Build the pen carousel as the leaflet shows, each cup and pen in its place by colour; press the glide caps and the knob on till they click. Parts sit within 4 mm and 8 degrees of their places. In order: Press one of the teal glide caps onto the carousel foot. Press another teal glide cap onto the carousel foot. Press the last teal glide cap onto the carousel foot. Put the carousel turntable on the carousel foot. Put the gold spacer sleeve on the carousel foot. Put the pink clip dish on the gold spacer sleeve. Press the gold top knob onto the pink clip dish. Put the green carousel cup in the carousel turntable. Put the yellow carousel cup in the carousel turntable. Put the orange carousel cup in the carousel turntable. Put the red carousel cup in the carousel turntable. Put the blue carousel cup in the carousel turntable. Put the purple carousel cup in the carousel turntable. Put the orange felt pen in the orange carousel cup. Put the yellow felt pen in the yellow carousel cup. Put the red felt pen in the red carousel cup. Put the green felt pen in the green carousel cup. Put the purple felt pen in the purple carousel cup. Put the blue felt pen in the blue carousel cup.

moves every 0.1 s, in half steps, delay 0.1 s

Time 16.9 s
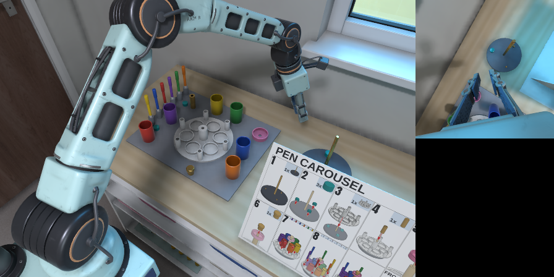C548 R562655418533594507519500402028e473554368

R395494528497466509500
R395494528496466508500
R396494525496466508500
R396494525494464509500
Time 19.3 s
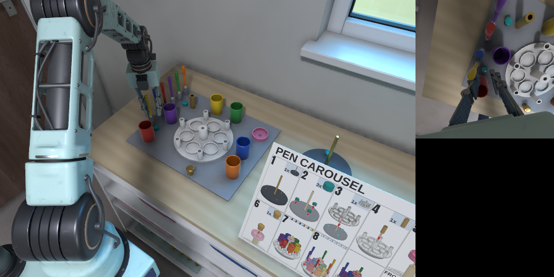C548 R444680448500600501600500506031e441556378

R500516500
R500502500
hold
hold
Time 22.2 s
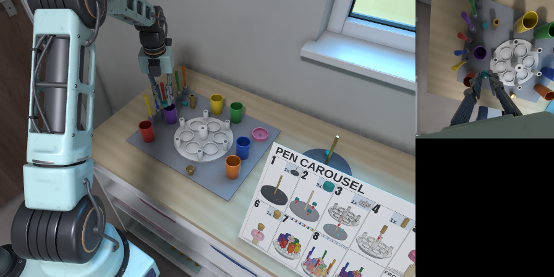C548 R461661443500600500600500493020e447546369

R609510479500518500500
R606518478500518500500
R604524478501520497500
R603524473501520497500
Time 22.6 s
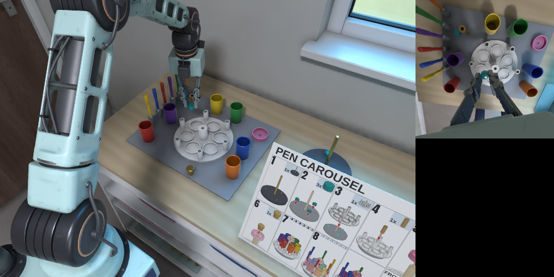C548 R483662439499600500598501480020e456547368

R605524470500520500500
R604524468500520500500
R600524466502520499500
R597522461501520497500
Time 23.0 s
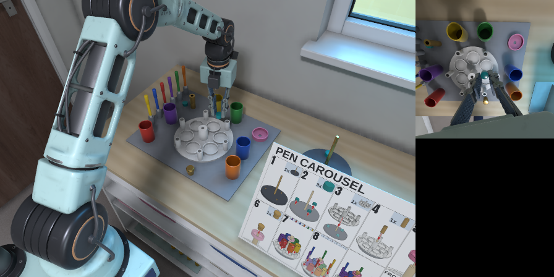C548 R506667433499600500594501465020e467552369

R597522458501520497500
R598524455500518500500
R597524454500518500500
R594524450500518500500
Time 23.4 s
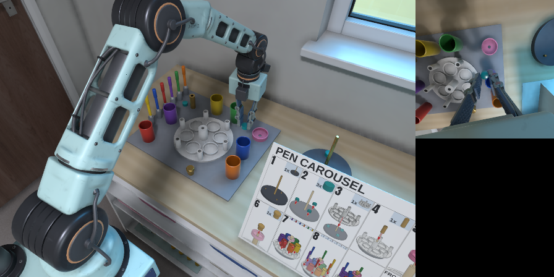C548 R527672424500600500587500452020e478557367

R590522448502518499500
R591522445501518497500
R593524444499516498500
R588524445500514500500e549540486
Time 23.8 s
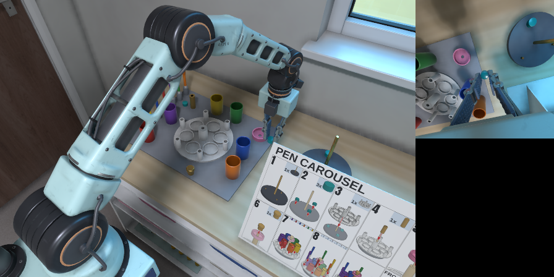C548 R548677412500600500580500440020e489563364

R588522445502514499500
R587520446502512499500
R571518459499508498500
R549514472499506498500
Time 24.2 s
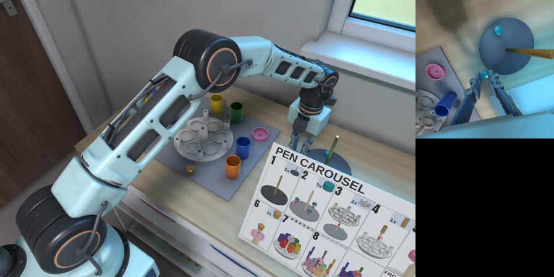C548 R567682400500600501573501432020e500572360

R524506486
hold
hold
hold
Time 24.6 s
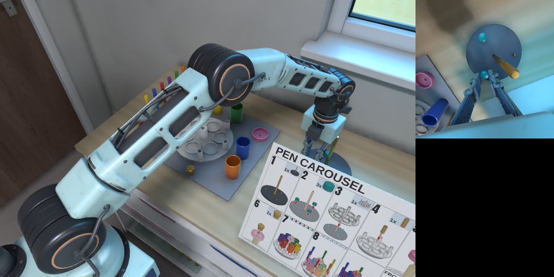C548 R574684396500600500572500430020e504576358

R500500500
hold
R498506497
R493514493
R493520493
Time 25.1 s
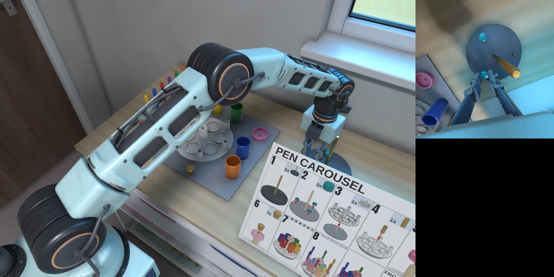C548 R574685396500600500572500430020e504576358

R498518497
R500518500
R500516500
R500514500
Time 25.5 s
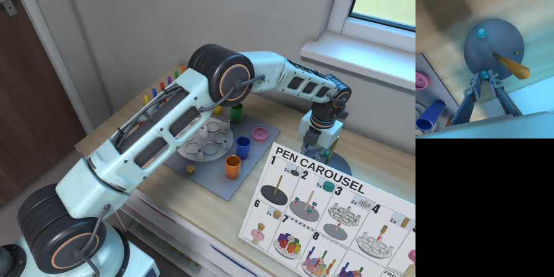C548 R573689395500600500572500430020e504577358

R500512500
R500514500
R497514499
R497520499
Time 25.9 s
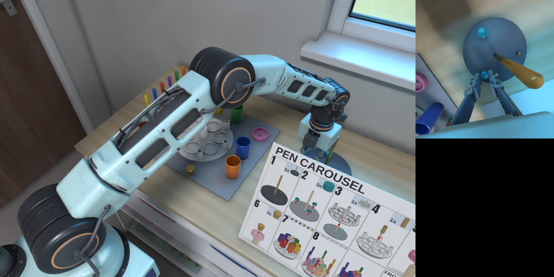C548 R573691395501600500572500430020e505579359

R496526498
R496528498
R496528498
hold
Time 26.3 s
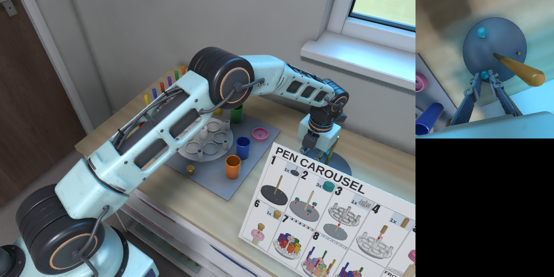C548 R573691395501600501572500430020e505578359

hold
R497514499
R500502500
R500498500
R500496500
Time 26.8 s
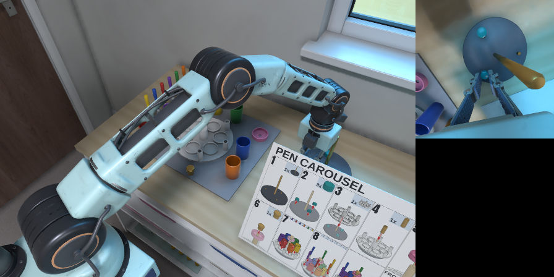C548 R573691395500600500572500430020e505578358

hold
hold
R500494500500500500510
R500490500500500500508
R498470501500498500500
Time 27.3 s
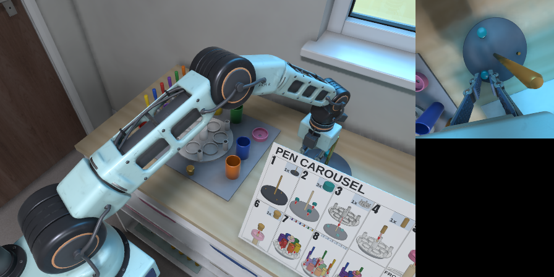C548 R573691395500600500572500430026e505578358

R495448503500494500500
R486422512500488500500
R473410521502482499500
R454416536502478499500
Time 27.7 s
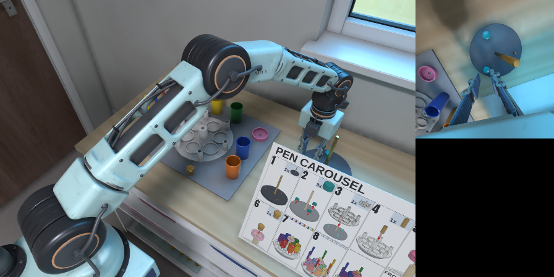C548 R571677397501600501576500435028e502572357

R442430547502476499500
R433446558502474499500
R425458563502472499500
R423472565502472499500
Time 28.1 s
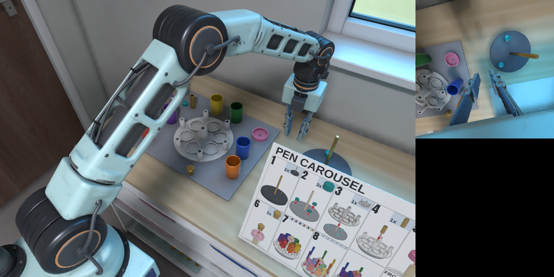C548 R558663408502600503587500451028e493559357

R420482567503472501500
R420486567503470501500
R418490568503468501500
R419490570503468501500
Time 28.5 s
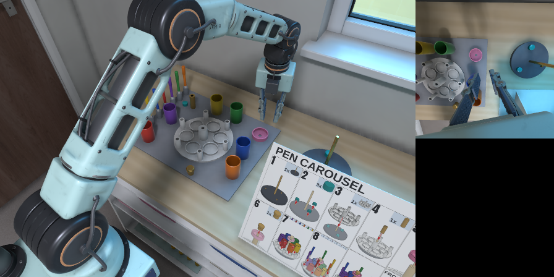C548 R538659424502600506597500474028e482553361

R418490568503468501500e464494522
R420490567504468499500
R418490568504466499503
R420490567503466501503
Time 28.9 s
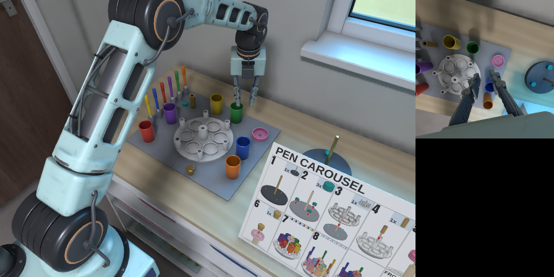C548 R522657437501600508600500495028e476552364

R418490568503468501500
R418490568506468501500
R420490567506468501500
R420490567504468502500
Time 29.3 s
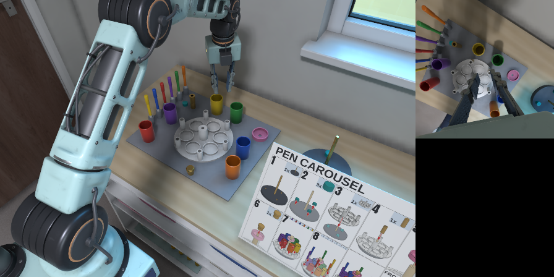C548 R503654453498599511597500523031e470555370

R416494569504468502500
R420504567503470501500
R420514567504470502500
R425532563504470502500
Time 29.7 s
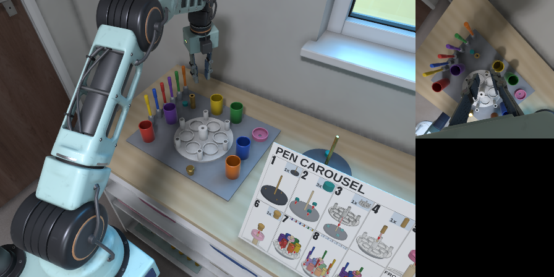C548 R487654466495599512590500543031e466560376

R431550559504472502500
R443572548504474502500
R455588538504476502500
R473596524503478501500
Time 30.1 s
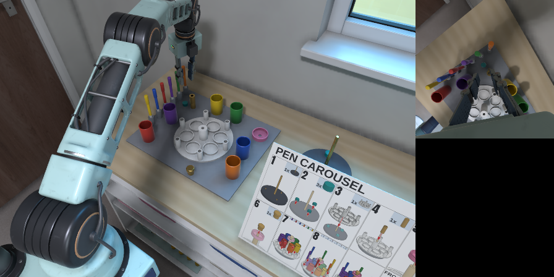C548 R473667478490599512580500561031e463574385

R483596514503480501500
R493578507504486502500
R499554503503490501500
R502528499
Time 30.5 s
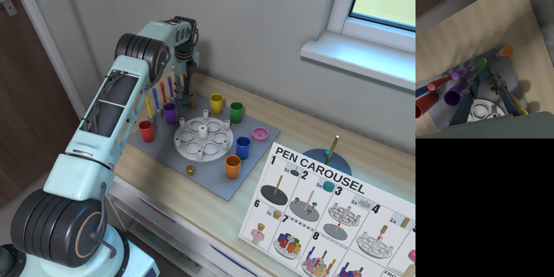C548 R470685480488599512571500570031e463588390

hold
hold
R500498500
R500504500
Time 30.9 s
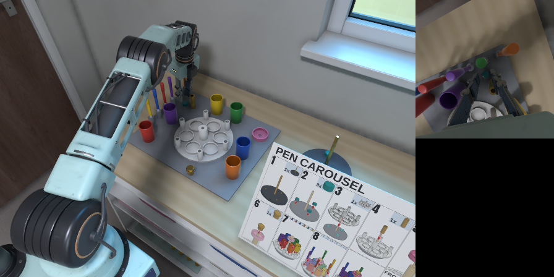C548 R470687480488599512570499571031e463589390

R500520500
R500534500
R499532498
R499518498
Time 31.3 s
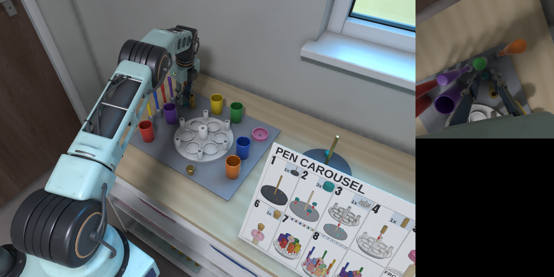C548 R470693480488599512570500571031e463593391

R500506500
hold
hold
R500500500500500500469
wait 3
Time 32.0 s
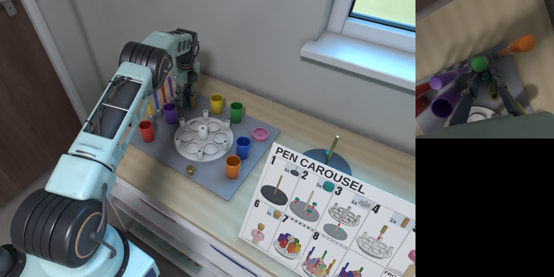C548 R470694480488599512570499571031e463593391

hold
hold
hold
hold
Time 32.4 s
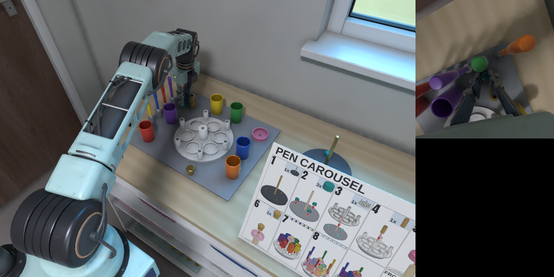C548 R470694480488599512570499571021e463593391

hold
hold
R500472500
R502442499500504500500
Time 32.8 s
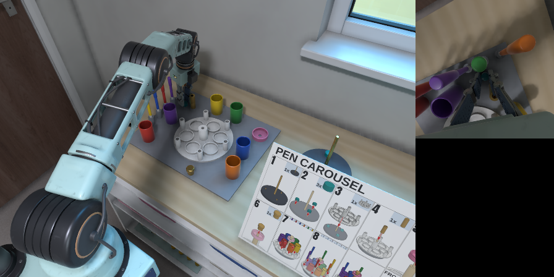C548 R470694480488599512570499571020e463593391

R504412495500508500500
R508402490498510501500
R515398480498512501500
R522400468498514501500
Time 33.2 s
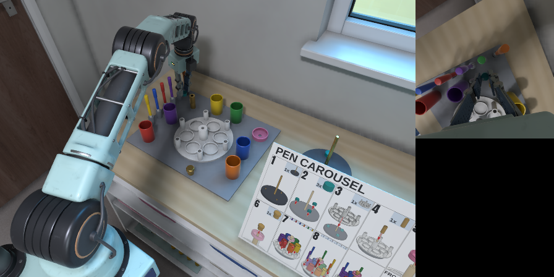C548 R471677479489598513573499568020e463581388

R530408455498516501500
R538418445500516500500
R544430434500516500500
R550442425498516501500
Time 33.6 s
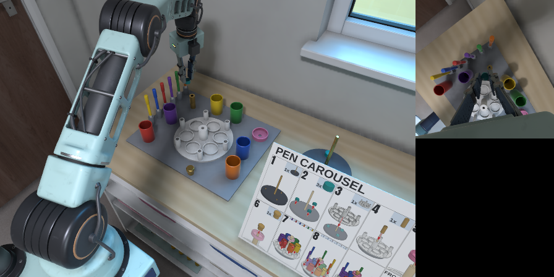C548 R477657470490598515581499559020e465562378

R554456420498516501500e505436441
R556466416498518501500e504442442
R558474415498518501500
R560476413497520499500
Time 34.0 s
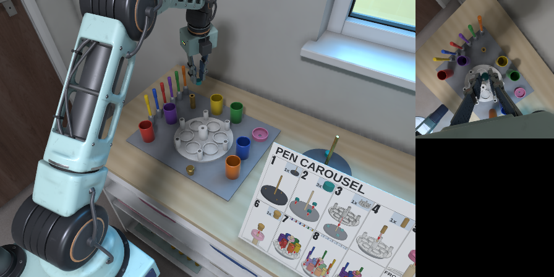C548 R488647453492598516588499548020e466547364

R562478414497520499500
R562478417498520501500
R566480416498520501500
R570478418500520500500
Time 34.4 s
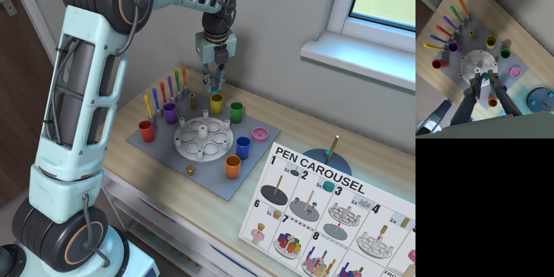C548 R501642434494598517594500534020e468538351

R573478426500520500500
R578478430497520499500
R583478434497520499500
R588476440500522500500
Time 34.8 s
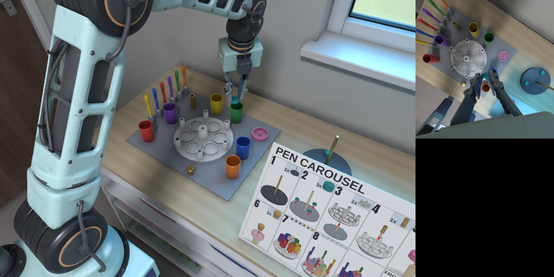C548 R517637418496598517598500520020e470533342

R589478446500522500500
R593478451499520498500
R593480456499520498500
R598478460500522500500
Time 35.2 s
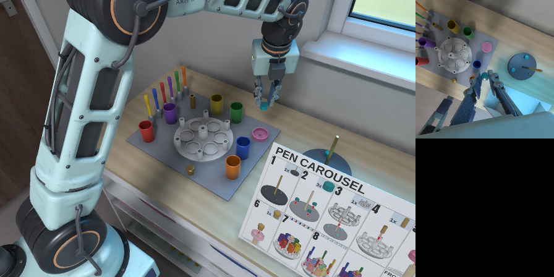C548 R537632406499598518600500504020e475534338

R600480466500522500500
R601480467499520498500
R601480467499520498500
R601484467502520499500
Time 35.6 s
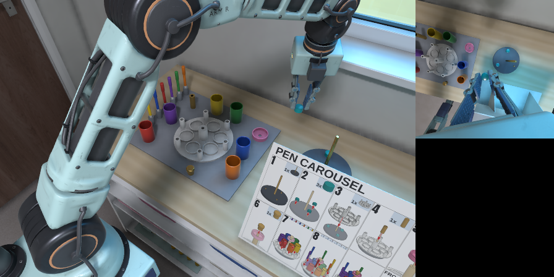C548 R558627397502599517599500488020e485540339

R602496469502520499500
R601510470499520498500
R595532472499520498500
R584554474502518499500
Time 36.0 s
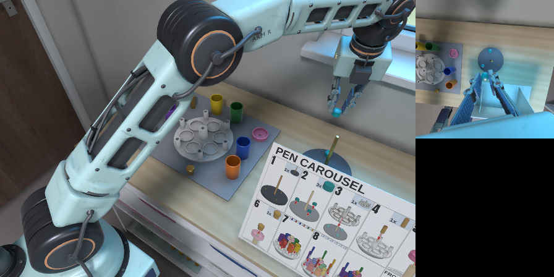C548 R580626390504599516596501473020e499552340

R566576479502518499500
R548592485501518497500
R527602494501516497500
R515606497501516497500
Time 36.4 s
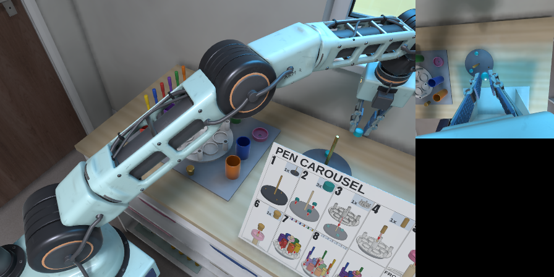C548 R595642386506599516592501460020e510567340

R506608498501516497500
R501606502499514498500
R498606501500514500500e507536522
R498602501500512500500
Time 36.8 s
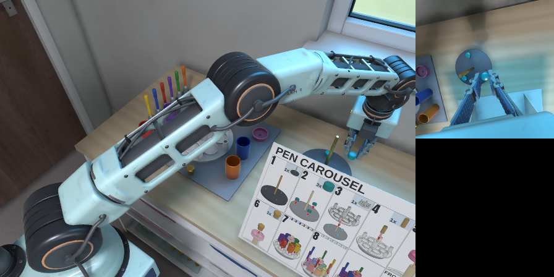C548 R597665385509599515587500450020e513573343

R500582500502508499500
R502556499501506497500
R502528499
hold
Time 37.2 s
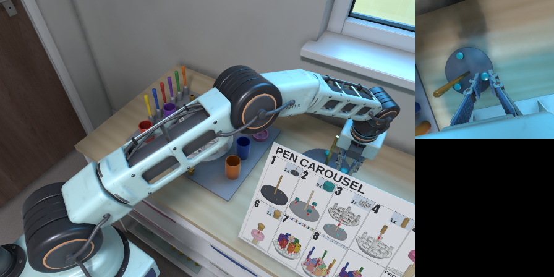C548 R597683385510598515583500444020e514580346

hold
hold
hold
R498508497
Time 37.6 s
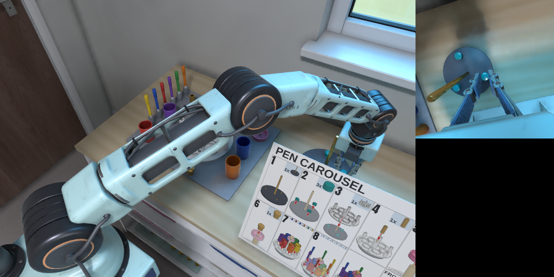C548 R597684385510598514583500444020e514581346

R494516492
R495520493
R499518498
R500518500
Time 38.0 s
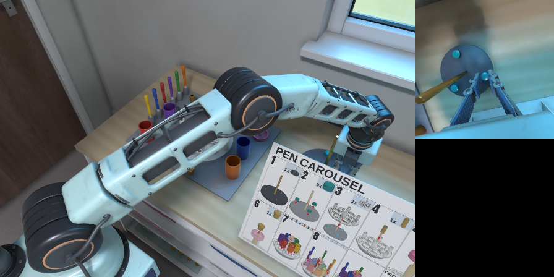C548 R596687384510598514583500444020e515581346

R500514500
R500512500
R500514500
R498516501
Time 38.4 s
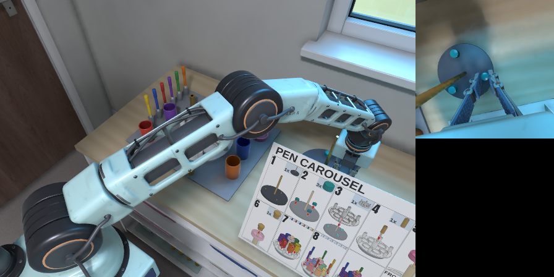C548 R596690384510598514583500444020e515583346

R497518499
R497524499
R497530499499500503500
hold
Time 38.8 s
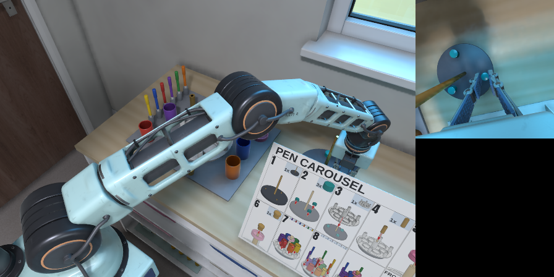C548 R596691384511598515583499444020e515583346

hold
R494536499
R494540499
hold
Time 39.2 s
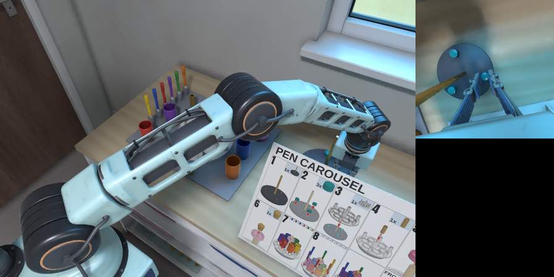C548 R596691384511598515582500443020e516584346

hold
R498520501
R498504501
R498498501
R498494501
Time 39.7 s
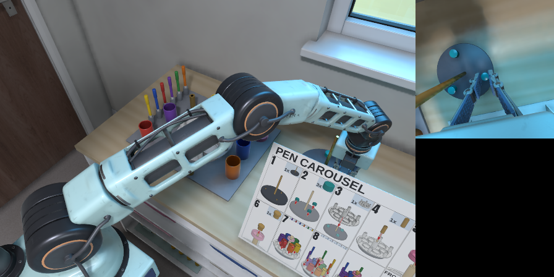C548 R596691384510598515582500443020e516584345

hold
hold
R500500500
hold
hold
